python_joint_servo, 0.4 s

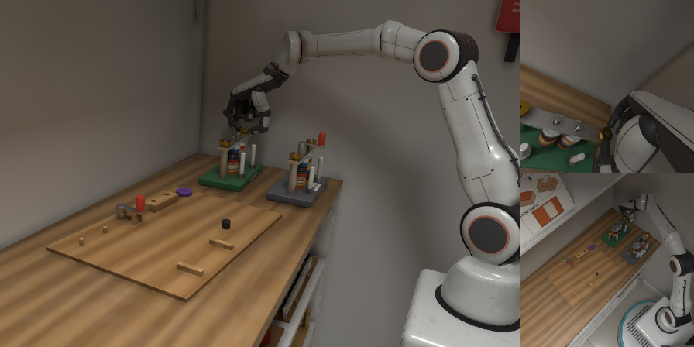R joints 22 25 74 -3 54 -34, 744 -227 974, -1 -1 -100, 99 -14 -1, 18, tips 24 39 154, 24 95 157, 9 61 105, -14 57 94, -30 56 85. Torso joints 363. Base. Camera 168 930 1276, 39 -87 -31, -90 -43 9
arm.servo_j([0.390, 0.431, 1.285, -0.059, 0.944, -0.596])
arm.gripper.move(0.018)
arm.move_thumb(0.024, 0.039, 0.154)
arm.move_index(0.024, 0.095, 0.157)
arm.move_middle(0.009, 0.061, 0.105)
arm.move_ring(-0.014, 0.057, 0.094)
arm.move_little(-0.030, 0.056, 0.085)
torso.move(0.363)
base.move(0.000, 0.000, 0.000)

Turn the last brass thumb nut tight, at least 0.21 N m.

arm.servo_j([0.442, 0.490, 1.202, 0.120, 1.078, -1.016])
arm.move_index(0.024, 0.094, 0.157)
arm.move_middle(0.008, 0.062, 0.105)
